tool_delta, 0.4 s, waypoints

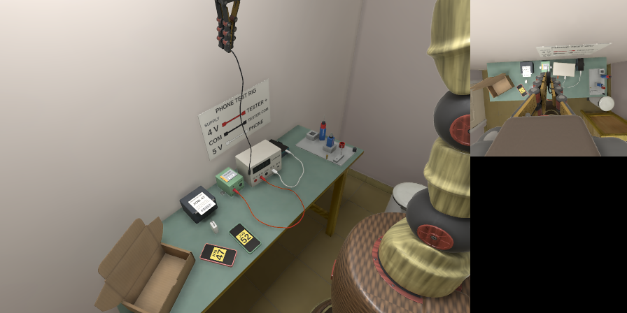R -47 180 758, -20 95 24, 75 0 66, 8. Base. Camera 844, -9 63 77, 99 14 0

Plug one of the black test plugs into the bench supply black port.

R500500500500500500492 B500500500
